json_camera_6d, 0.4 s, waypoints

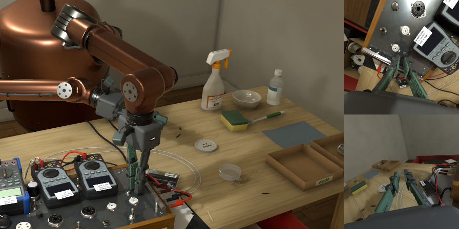R -40 20 1507, 92 36 -16, -31 42 -85, 18. L -90 172 1289, -8 88 46, -68 -39 62, 14. Camera 1659, 7 -88 -47
{"right": {"position": [-0.040, 0.020, 1.507], "rotation": [0.235, -0.833, -0.501, -0.315, 0.423, -0.850], "gripper": 0.018}, "left": {"position": [-0.090, 0.172, 1.289], "rotation": [-0.727, 0.269, -0.632, -0.682, -0.386, 0.621], "gripper": 0.014}}

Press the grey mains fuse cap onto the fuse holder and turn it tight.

{"right": {"position": [-0.040, 0.020, 1.507], "rotation": [0.238, -0.834, -0.497, -0.308, 0.420, -0.854], "gripper": 0.018}, "left": {"position": [-0.089, 0.171, 1.291], "rotation": [-0.841, 0.192, -0.506, -0.535, -0.431, 0.726], "gripper": 0.000}}
